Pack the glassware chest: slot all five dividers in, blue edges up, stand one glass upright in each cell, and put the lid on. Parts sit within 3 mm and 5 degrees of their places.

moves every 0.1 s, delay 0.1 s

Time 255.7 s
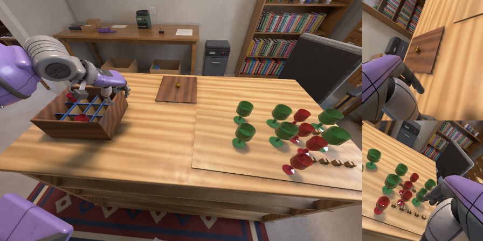C548 R600542261500600500535500594096t515488623i521606624m504606625r487607622e604512166 L449578348481596520429500430027t515483625i515424626m506457574r490460566e381530276 E520548

Re500500501 L566500478495501494500e522483539
L565500478494501495500e528479542
L567499477494501495500e535479545
L567501476494501494500e540482543
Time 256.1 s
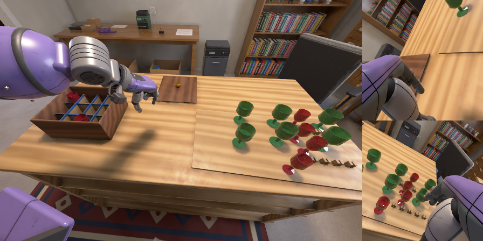C548 R600542261500600500535500594096t515488623i521606624m504606625r487607622e605512166 L473578339487598514428500431027t515483625i515424626m506457574r490460566e389524289 E520548

L567500477495501494500
L565500478495501495500
L566500477494501494500e555491535
L566500477494501494500e558492530
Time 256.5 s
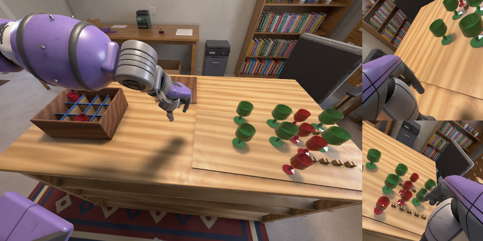C548 R600542261500600500535500594096t515488623i521606624m504606625r487607622e604512166 L504579328495600505427500432027t515483625i515424626m506457574r490460566e414517310 E520548

L567500477495501494500e560496526
L567501477495501495500e563500521
L566500477495501495500e561503516
L566500477494501494500e561504510
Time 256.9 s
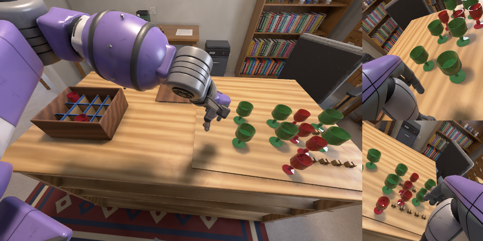C548 R600542261500600500535500594096t515488623i521606624m504606625r487607622e604512166 L532579318502600497426500433027t515483625i515424626m506457574r490460566e440516319 E520548

L566499477494501494500e560504504
L567501477495502494500e560508500
L567500477495502494500e560509495
L565500478495501495500
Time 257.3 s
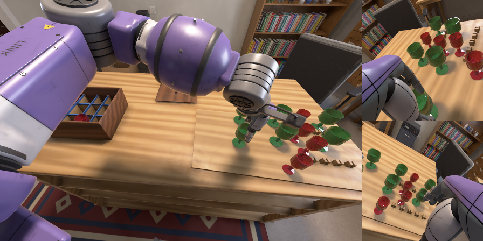C548 R600542261500600500535500594096t515488623i521606624m504606625r487607622e604512166 L560579307509599489424500435027t515483625i515424626m506457574r490460566e465518319 E520548

L564500478495501495500
L559501480495501495500e550512484
L550503483496501495500e539517485
L535505489498500496500e526523489
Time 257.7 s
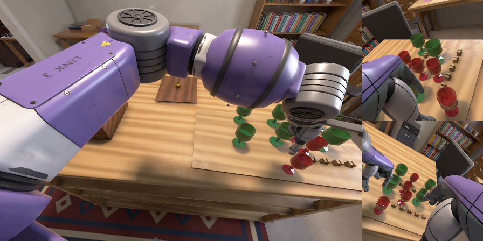C548 R600542261500600500535500594096t515488623i521606624m504606625r487607622e604512166 L585579298515597481423499436027t515483625i515424626m506457574r490460566e486524313 E520548

L519509495499500498500e513525494
L507507500e504517498
L502503501
hold
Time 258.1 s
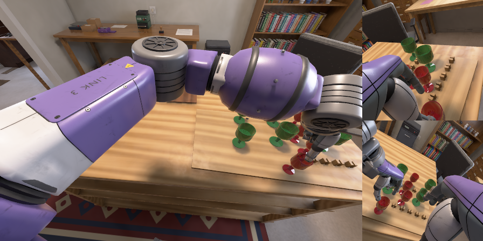C548 R600542261500600500535500594096t515488623i521606624m504606625r487607622e604512166 L590581296516597480423500436027t515483625i515424626m506457574r490460566e490531311 E520548

hold
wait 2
L499500500
L499501500
hold
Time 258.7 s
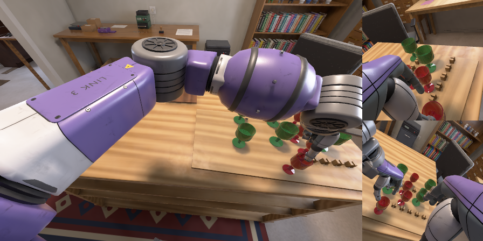C548 R600542261500600500535500594096t515488623i521606624m504606625r487607622e604512166 L590582297516597480423500436027t515483625i515424626m506457574r490460566e490531311 E520548

hold
hold
Lt500503500i500497500
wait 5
L500503500
L500510500e500516499
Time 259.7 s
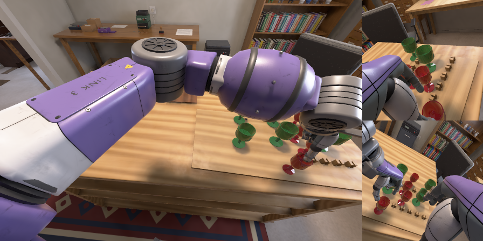C548 R600542261500600500535500594096t515488623i521606624m504606625r487607622e604512166 L590582297516597480423500436031t515485625i515421626m506457574r490460566e490531311 E520548

L500516500e499522499
L500519501
L500518501
L500515500e499514498
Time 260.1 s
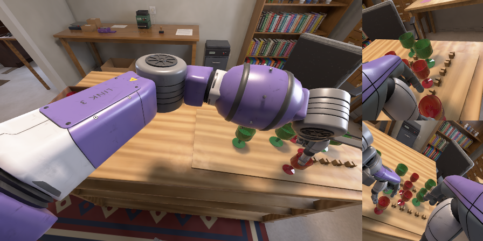C548 R600542261500600500535500594096t515488623i521606624m504606625r487607622e604512166 L590588297516597480423500436031t515485625i515421626m506457574r490460566e490537311 E520548

L500511499e499512498
hold
L500501500
hold
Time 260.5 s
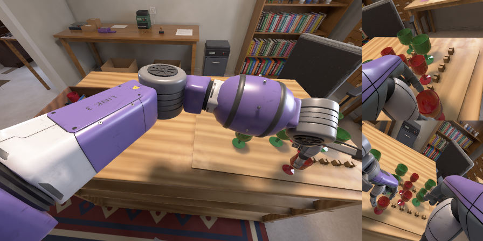C548 R600542261500600500535500594096t515488623i521606624m504606625r487607622e604512166 L590592297516597480423500436031t515485625i515421626m506457574r490460566e490542310 E520548

hold
Lt500494500i500506500
hold
Lt500494500i500506500
Lt500495499i500507499
Lt500495499i500507499
Lt500497499i500505499
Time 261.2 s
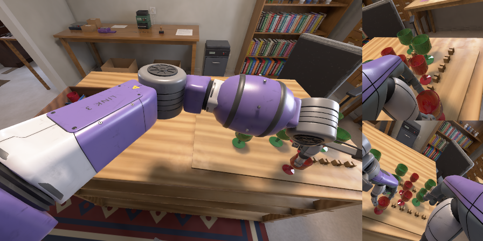C548 R600542261500600500535500594096t515488623i521606624m504606625r487607622e604512166 L590592297516597480423500436022t515479625i515428626m507457574r490460566e490542310 E520548

Lt501492499i501508499m500500498r500500498
Lt502488498i502512498m500500497r500500497
L500495500i502512497m500500497
L500486500t501486497i502513497m500500497r500500497
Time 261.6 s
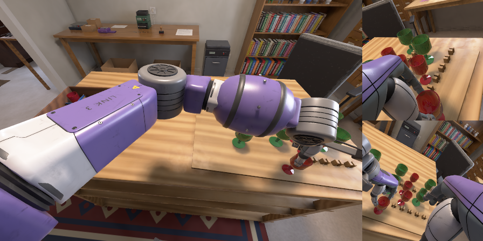C548 R600542261500600500535500594096t515488623i521606624m504606625r487607622e604512166 L590592297516597480423500436021t515479624i515429626m507457572r490460564e490542310 E520548

L500472500i501513497m500500497r500500497
L500458500i501513497m500500497
L500448500m500500497r500500497e501471502
L499444500t501486497i502514497m500500497e501460501
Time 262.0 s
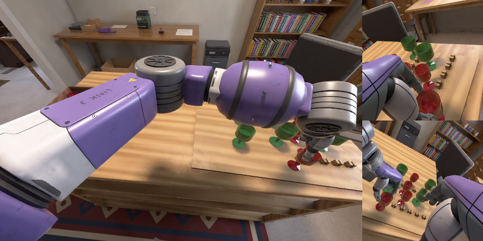C548 R600542261500600500535500594096t515488623i521606624m504606625r487607622e604512166 L590579297517597480423500436020t515478624i515429625m507457568r490460560e490533311 E520548

L488449504500497500500m500500497r500499497e489458505
L469462512500491500500m500500497e473467511
L450477520500486500500e456481517
L439489525500484500500m500499498r500499499
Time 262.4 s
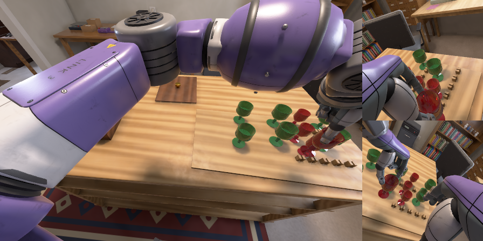C548 R600542261500600500535500594096t515488623i521606624m504606625r487607622e604512166 L582560300518597482429500430020t515478624i515429625m507457564r490459557e480519315 E520548

L435499526499483500500
L434501526499482501500
L435502526500482501500m500499500r500499499
L433502526500482501500
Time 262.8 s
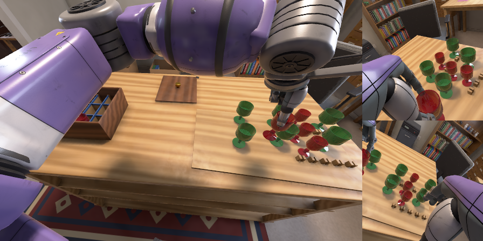C548 R600542261500600500535500594096t515488623i521606624m504606625r487607622e604512166 L559558309522596486445500416021t515478624i515429625m507456563r490458556e462520320 E520548

L433502526500482501500
L434501526500482501500e443500493
L435501526499482501500e442501489
L434502526499482501500e443501484
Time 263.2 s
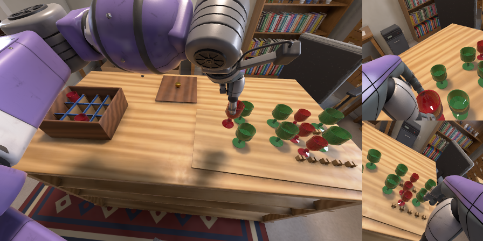C548 R600542261500600500535500594096t515488623i521606624m504606625r487607622e604512166 L531559321525596492469501405021t515478624i515429625m507455563r490457556e438521320 E520548

L433503526500482501500
L433499527500482501500
L435501526500482501500
L436501525500482500500
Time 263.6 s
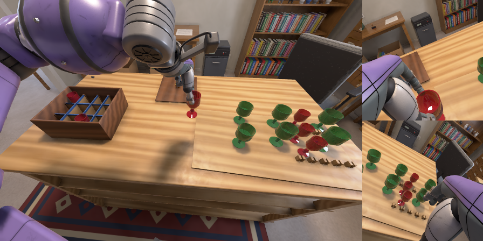C548 R600542261500600500535500594096t515488623i521606624m504606625r487607622e604512166 L501559333526596499497500400021t515478624i515429625m507455563r490457556e410524309 E520548

L434501526500482500500e458503467
L436500525500482501500e462502467
L436500525500482501500e468504468
L436501526500482501500e472506469
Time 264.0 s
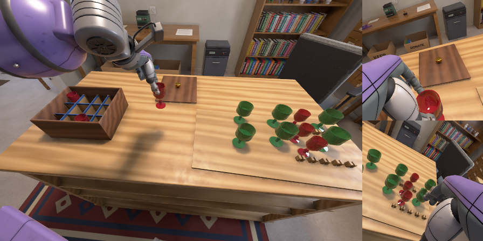C548 R600542261500600500535500594096t515488623i521606624m504606625r487607622e605512166 L474559344526596506523500403021t515478624i515429625m507455563r490457556e393525295 E520548

L434501526500482500500e477504471
L435500525500482500500
L436500525500482501500
L436501526500482501500
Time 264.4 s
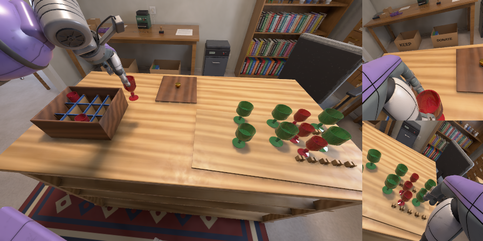C548 R600542261500600500535500594096t515488623i521606624m504606625r487607622e604512166 L446560356524596512548499412021t515478624i515429625m507455563r490457556e385527284 E520548

L436500526500482501500
L435500526501482500500
L440501524501483500500
L445502522500485501500
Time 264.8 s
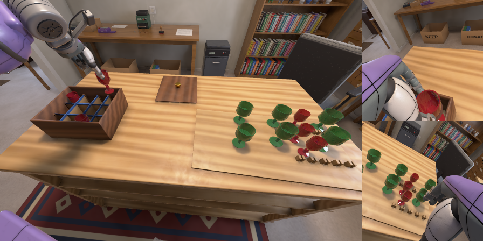C548 R600542261500600500535500594096t515488623i521606624m504606625r487607622e604512166 L419560367520596517568499427021t515478624i515429625m507455563r490457556e382528280 E520548

L460505516500489501500
L477511509501493501500
L492512504
hold
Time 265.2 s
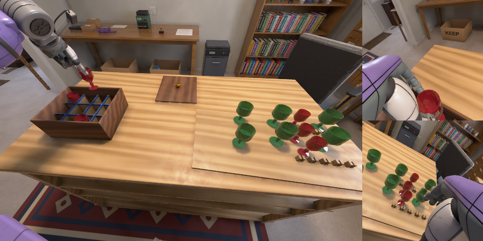C548 R600542261500600500535500594096t515488623i521606624m504606625r487607622e604512166 L405563372517597520578499437021t515478624i515429625m507455563r490457556e383528280 E520548

L501501500500500500500
L501500500
hold
L500504500501500500500
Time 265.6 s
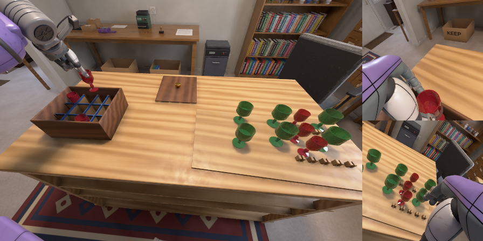C548 R600542261500600500535500594096t515488623i521606624m504606625r487607622e604512166 L404564373516597520578500438021t515478624i515429625m507455563r490457556e383528280 E520548

L500511499502500499500
L499520499
L499527500
L500532500
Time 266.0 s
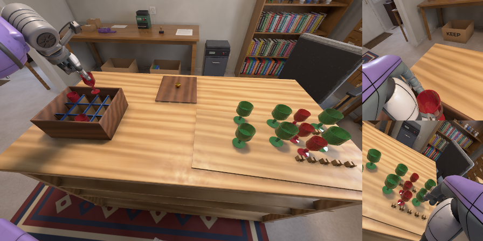C548 R600542261500600500535500594096t515488623i521606624m504606625r487607622e604512166 L404570373517596522578500438021t515478624i515429625m507455563r490457556e382529278 E520548

L501532500
L500530499
L500527500
L500523500
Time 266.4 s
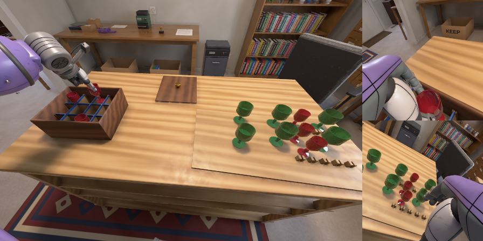C548 R600542261500600500535500594096t515488623i521606624m504606625r487607622e604512166 L404583372517596522578500438021t515478624i515429625m507455563r490457556e382531279 E520548

L500520500
L500516500
L500513500
L500509500
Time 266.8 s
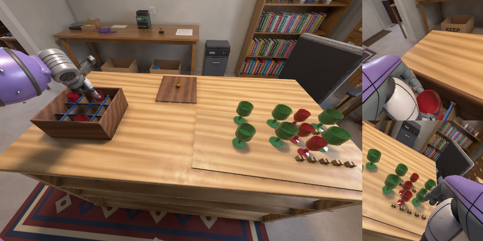C548 R600542261500600500535500594096t515488623i521606624m504606625r487607622e604512166 L404591373517596522578500438021t515478624i515429625m507455563r490457556e382532279 E520548

hold
hold
Lt500490498i501511498
Lt500497499i500504499
Lt500501500i500499500
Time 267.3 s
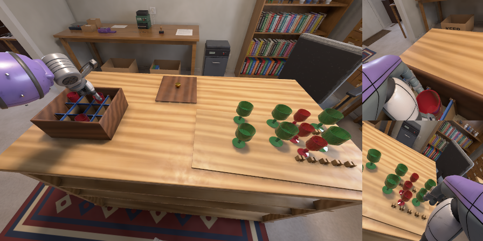C548 R600542261500600500535500594096t515488623i521606624m504606625r487607622e604512166 L404592373517596522578500438022t515479624i515429626m507455563r490457556e382532280 E520548

Lt500501500
Lt500501500i500498500
Lt500502500i500498500
Lt500504500i500496500
hold
Lt500501500m500501505r500502504
Lm500500506r500501505
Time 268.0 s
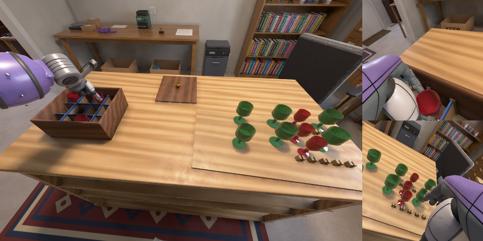C548 R600542261500600500535500594096t515488623i521606624m504606625r487607622e604512166 L404593373517596522578500438029t515483624i515424626m507455563r490457556e382532280 E520548

Lm500500506r500501505
Lm500500506r500501506
Lr500501505
Lm500501504r500501504
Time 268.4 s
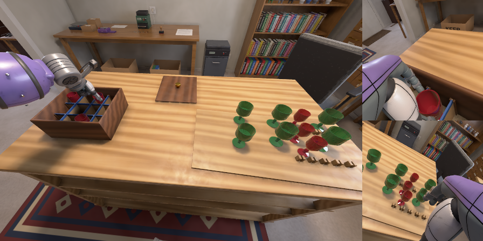C548 R600542261500600500535500594096t515488623i521606624m504606625r487607622e604512166 L404593373517596522578500438028t515483624i515423626m507456571r490459563e382532280 E520548

hold
L500499499t500503500i500497500
L498491497t500508500i500492500
L498481496t500510500i500490500
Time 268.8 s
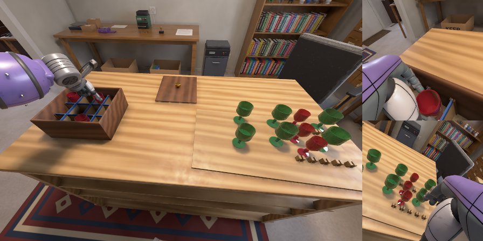C548 R600542261500600500535500594096t515488623i521606624m504606625r487607622e604512166 L404591372517596522578500438032t515486624i515420626m507456574r490460566e382532279 E520548

L506469495500502499500
L518463494500505499500
L539474491501510499500
L557490487501514499500
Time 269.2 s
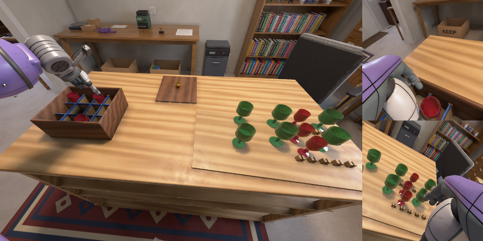C548 R600542261500600500535500594096t515488623i521606624m504606625r487607622e605512166 L412579369520596521573500432043t515493624i515413626m507456574r490460566e381530277 E520548

L567499485502516498500
L569501484502517498500
L568501484501517498500
L567500484501516498500
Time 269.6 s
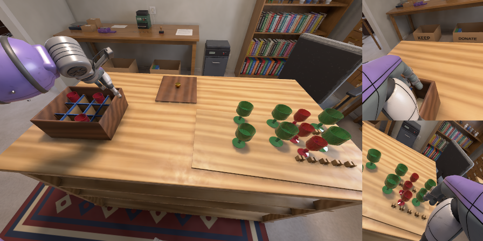C548 R600542261500600500535500594096t515488623i521606624m504606625r487607622e604512166 L437578363525595519558501418044t515493624i515413626m507456574r490460566e383531281 E520548

L567501484501516497500e515502524
L567501485501517497500e520503527
L567500485501517497500e523504529
L567501484500516497500
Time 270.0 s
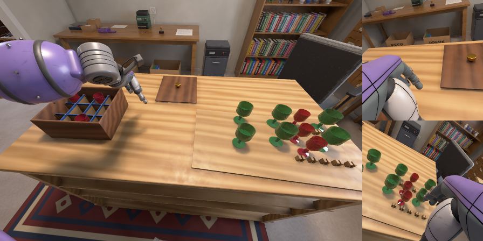C548 R600542261500600500535500594096t515488623i521606624m504606625r487607622e604512166 L469579355533593512534500406044t515493624i515413626m507456574r490460566e392533294 E520548

L567500485500517497500
L568500485500517497500
L568500485501517497500
L569501485501517497500e542506528
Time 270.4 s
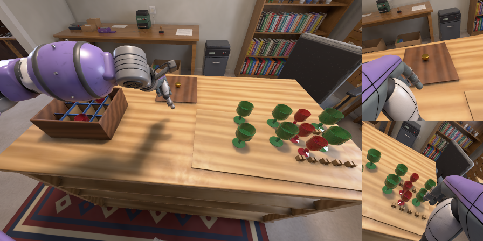C548 R600542261500600500535500594096t515488623i521606624m504606625r487607622e605512166 L497578348539592504510500401044t515493624i515413626m507456574r490460566e407537307 E520548

L568501485500516497500e545503526
L568500484500516497500e547504523
L568500484500517497500e549507519
L567500485500517497500e550504516
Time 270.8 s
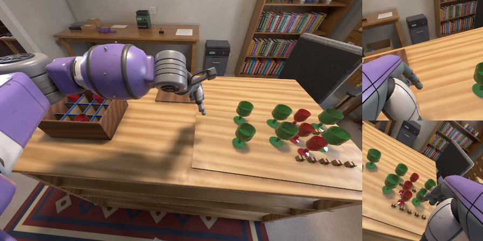C548 R600542261500600500535500594096t515488623i521606624m504606625r487607622e604512166 L526579341542591494487500401044t515493624i515413626m507456574r490460566e426539316 E520548

L568500485499517497500
L569500485499516497500
L569500486499516497500e555503505
L568501486500516497500e555501501
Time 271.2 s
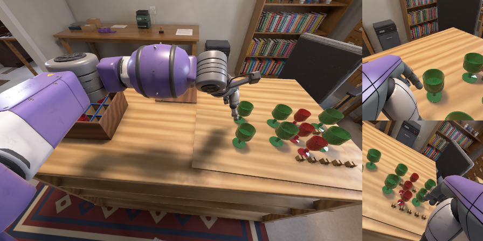C548 R600542261500600500535500594096t515488623i521606624m504606625r487607622e604512166 L555579334542589483463499407044t515493624i515413626m507456574r490460566e449540320 E520548

L569500486500517497500e557501496
L567501486499516497500e557501492
L561501487499514497500e554502488
L552502489499512498500e548502486
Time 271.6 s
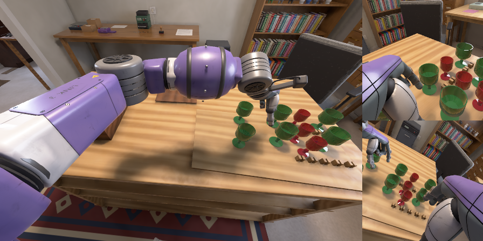C548 R600542261500600500535500594096t515488623i521606624m504606625r487607622e604512166 L583579327540587472443499418044t515493624i515413626m507456574r490460566e473540317 E520548

L535505493500508498500e533503488
L520509497500505499500
L507507501
hold
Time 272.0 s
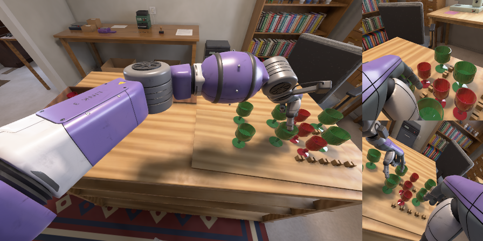C548 R600542261500600500535500594096t515488623i521606624m504606625r487607622e604512166 L593582325538587468435500424044t515493624i515413626m507456574r490460566e484542313 E520548

hold
hold
L500506500
L500512500
L500515500
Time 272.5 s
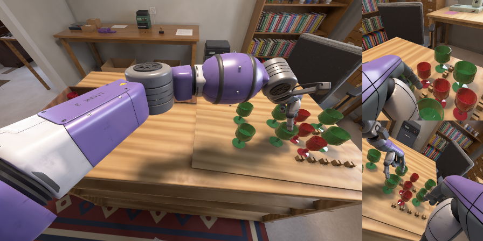C548 R600542261500600500535500594096t515488623i521606624m504606625r487607622e604512166 L593583325538587468436500423044t515493624i515413626m507456574r490460566e483542313 E520548

L500515501
L500514501
L500512500
L500506500
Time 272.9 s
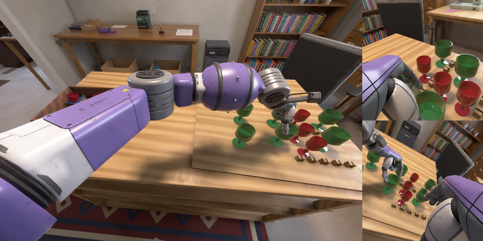C548 R600542261500600500535500594096t515488623i521606624m504606625r487607622e604512166 L593589325538587468436500423044t515493624i515413626m507456574r490460566e484546312 E520548

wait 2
Lt500496500i500502500
Lt500494500i500504500
Li500504500
Lt500495500i500505500
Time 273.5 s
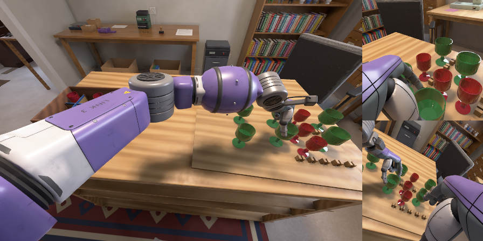C548 R600542261500600500535500594096t515488623i521606624m504606625r487607622e604512166 L593591325538587468436500423038t515490624i515416626m507456574r490460566e484547312 E520548

Li500505500
Lt500497500i500505500
Lt500499500i500502500
Lt501494500i501506500m500500499r500500499
Lt501488499i501511499m500500497r500500497
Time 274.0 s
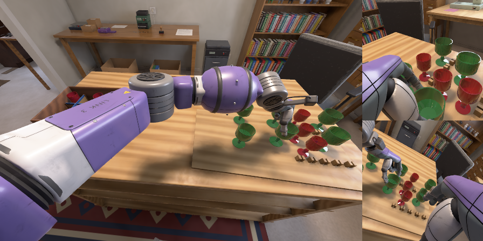C548 R600542261500600500535500594096t515488623i521606624m504606625r487607622e604512166 L593590325538587468436500423034t515488624i515420626m507456574r490460565e484547312 E520548

Lt501486499i501512499
L500499500t501485498i501513498m500500497r500500497
L500491500i501514498m500500497r500500497
L500479500m500500497
L500463500m500500497r500500497e498479505
